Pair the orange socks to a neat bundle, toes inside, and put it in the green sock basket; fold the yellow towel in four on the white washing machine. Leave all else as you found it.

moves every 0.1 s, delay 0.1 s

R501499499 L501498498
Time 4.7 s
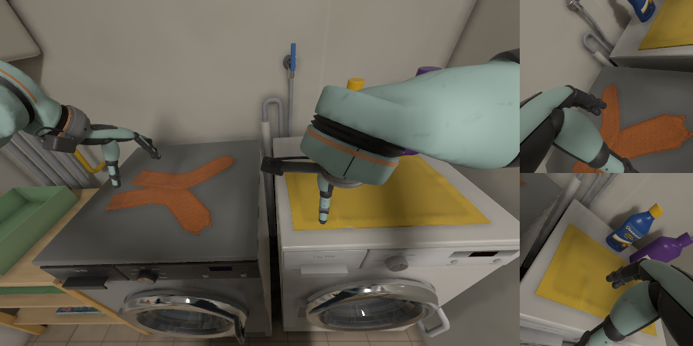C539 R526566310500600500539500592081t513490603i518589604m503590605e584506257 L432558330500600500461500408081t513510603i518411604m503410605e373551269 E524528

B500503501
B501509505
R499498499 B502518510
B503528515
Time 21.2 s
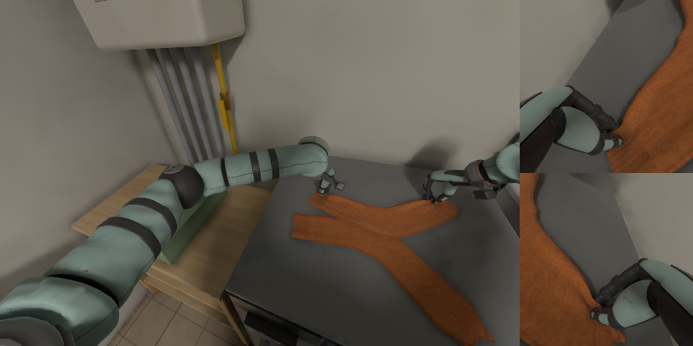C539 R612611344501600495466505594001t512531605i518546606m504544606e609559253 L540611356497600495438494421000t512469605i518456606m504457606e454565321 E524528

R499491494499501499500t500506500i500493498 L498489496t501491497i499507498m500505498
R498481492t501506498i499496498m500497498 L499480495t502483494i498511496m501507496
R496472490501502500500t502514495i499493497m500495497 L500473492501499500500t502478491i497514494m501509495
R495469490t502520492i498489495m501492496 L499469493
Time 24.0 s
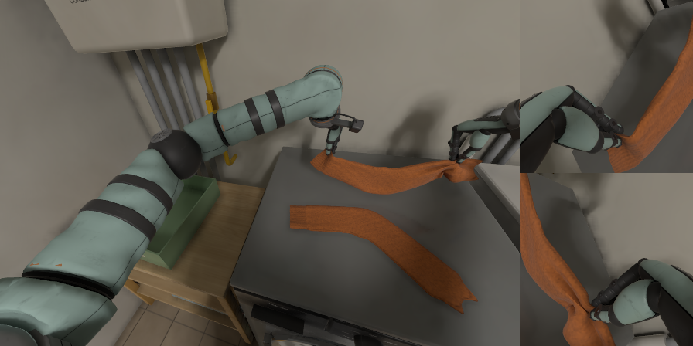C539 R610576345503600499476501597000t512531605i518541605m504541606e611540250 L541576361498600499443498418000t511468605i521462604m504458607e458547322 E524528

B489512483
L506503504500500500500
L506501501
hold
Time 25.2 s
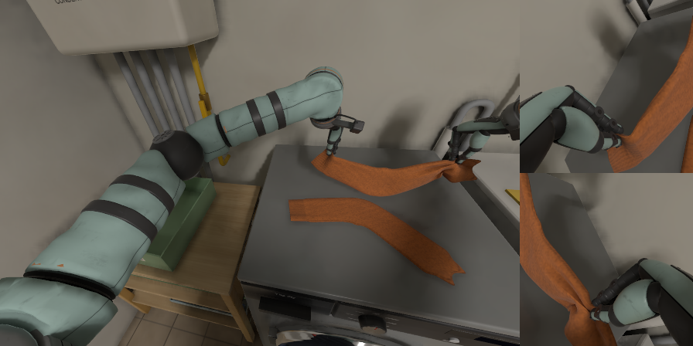C539 R610577345502600499476502597000t512531605i518541605m504541606e610540251 L542577361499600499443499418000t511468605i521462604m504458607e458547321 E524528

hold
hold
hold
hold
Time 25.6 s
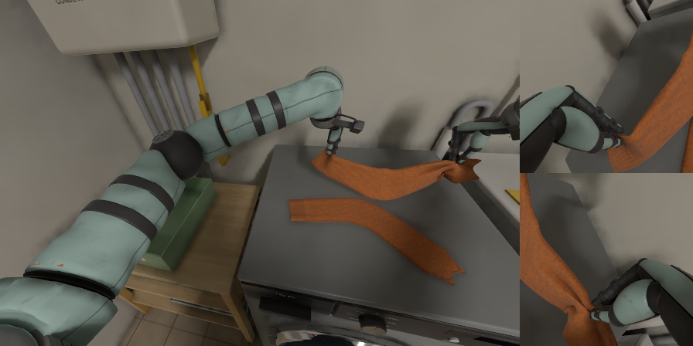C539 R611576345502600499476502597000t512531605i518541605m504541606e611540251 L542576361499600500443499418000t511468605i521462604m504458607e459547322 E524528

hold
hold
hold
hold
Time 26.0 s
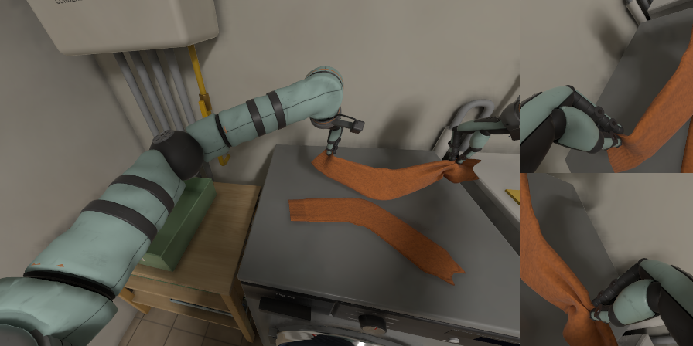C539 R610576345502600499476502597000t512531605i518541605m504541606e610540251 L542576361499600500443499418000t511468605i521462604m504458607e459547322 E524528

hold
hold
hold
hold
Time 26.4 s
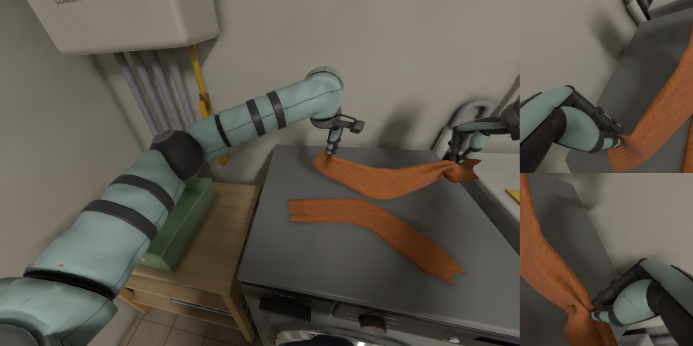C539 R610576345502600499476502597000t512531605i518541605m504541606e610540251 L542576361499600500443499418000t511468605i521462604m504458607e459547322 E524528

hold
R499499499501503500500 L499498501501499499500
R498499499503506499500 L498498503503497499500
R497498498505509499500 L498498506505495498500
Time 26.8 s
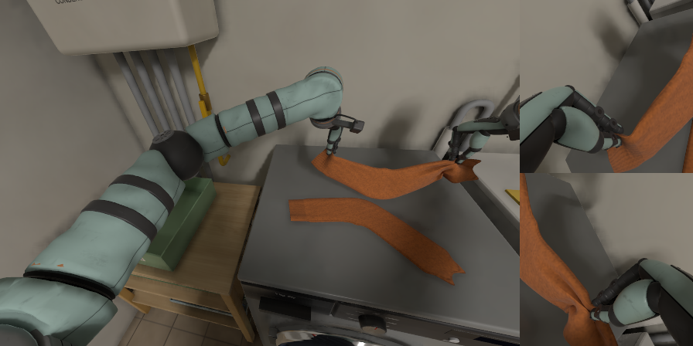C539 R610576345502600500480501598000t512531605i518541605m504541606e611540250 L542576362499600501444500417000t511468605i521462604m504458607e459547322 E524528

R497498498507512499500 L498498508506493497500
R497498499508514499500 L498498509506492497500
R496498499508515499500 L498499510507491497500
R496498499508516499500 L498499511508491497500
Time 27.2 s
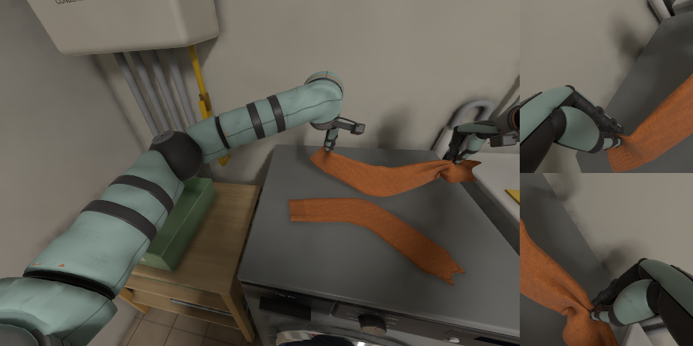C539 R610576346505599510498491600000t512531605i518541605m504541606e615539245 L542576366503600509454510412000t511468605i521462604m504458607e458547322 E524528

R495499498508516498500 L497499511508491496500
R495500497508516498500 L497500509508491496500
R494501496509516499500 L496501507508491497500
R494503494509516499500 L496503504507492497500
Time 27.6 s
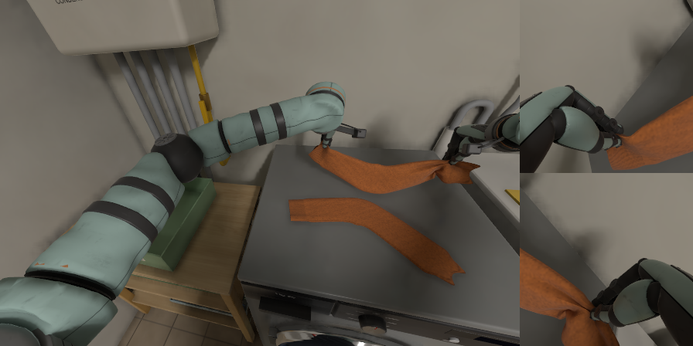C539 R608577346510598519519480596000t512531605i518541605m504541606e616536242 L541577371505598520465521409000t511468605i521462604m504458607e458549322 E524528

R493505491508516499500e499500502 L495505501507492496500
R490511485506513500500 L491511495506494497500
R486517478505510500500 L488517489504496498500
R485521473504509500500 L487521483503497499500
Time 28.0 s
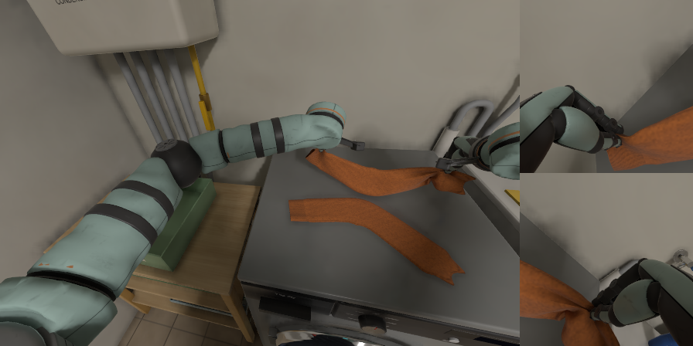C539 R606580342516595527539469587000t512531605i518541605m504541606e617536240 L539580372507595531477532408000t511468605i521462604m504458607e456552322 E524528

R485521472503507500500 L486522480503498500500
R484522471502507500500 L485523478503499500500
R484522471502507500500 L485522477502498499500e487512500
R485521472502505500500e502510499 L484521476
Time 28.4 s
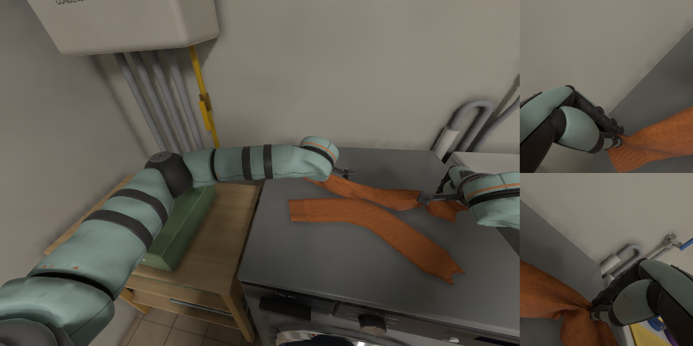C539 R599591329520593531550463579000t512531605i518541605m504541606e620540237 L533592363507593536481537409000t511468605i521462604m504458607e450558323 E524528

R485519472e502507498 L484519476
R485518471 L483518475
R485517471 L483517474
R487515473 L484515476
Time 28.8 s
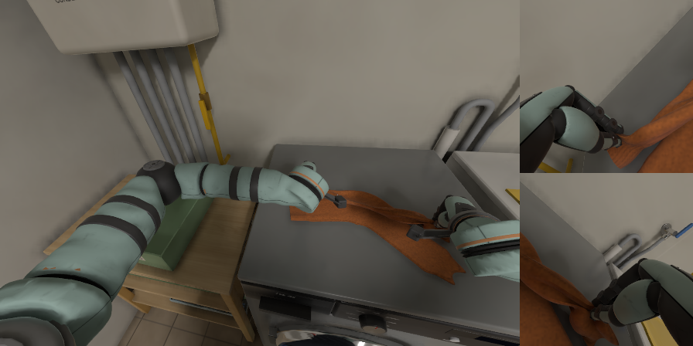C539 R592600316521593531552462577000t512531605i518541605m504541606e622544235 L526600352508593537482537409000t511468605i521462604m504458607e444563322 E524528

R489513476 L485513478
R490511480 L487510482
R492508484i498489495 L490508485
R495503489t502514495i499496498m499499498 L494503490t503486495i496503498m500503497e497501499
